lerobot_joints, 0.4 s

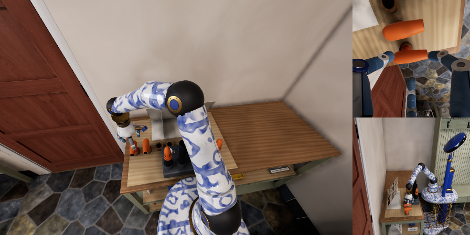R joints -14 36 35 93 -23 58 -80, 445 308 178, 0 0 -100, -73 69 0, 71, tips 0 -43 146, 38 22 147, -38 22 147. Torso joints 534. Base. Camera 19 138 779, 68 -11 -73, -16 -99 0
{"j1.pos": -14.3, "j2.pos": 35.6, "j3.pos": 34.5, "j4.pos": 93.3, "j5.pos": -23.1, "j6.pos": 58.5, "j7.pos": -80.5, "grip.pos": 50, "thumb_x.pos": 0.0, "thumb_y.pos": -43.2, "thumb_z.pos": 146.3, "index_x.pos": 37.5, "index_y.pos": 21.7, "index_z.pos": 146.6, "middle_x.pos": -37.5, "middle_y.pos": 21.8, "middle_z.pos": 146.6, "t1.pos": 534.4, "forward.pos": 0.0, "left.pos": 0.0, "turn_left.pos": 0.0}

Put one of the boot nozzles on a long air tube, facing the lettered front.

{"j1.pos": -14.8, "j2.pos": 40.1, "j3.pos": 35.3, "j4.pos": 90.5, "j5.pos": -26.3, "j6.pos": 57.7, "j7.pos": -87.8, "grip.pos": 50, "thumb_x.pos": 0.0, "thumb_y.pos": -43.4, "thumb_z.pos": 146.3, "index_x.pos": 37.4, "index_y.pos": 22.2, "index_z.pos": 146.7, "middle_x.pos": -37.7, "middle_y.pos": 22.0, "middle_z.pos": 146.7, "t1.pos": 534.4, "forward.pos": 0.0, "left.pos": 0.0, "turn_left.pos": 0.0}
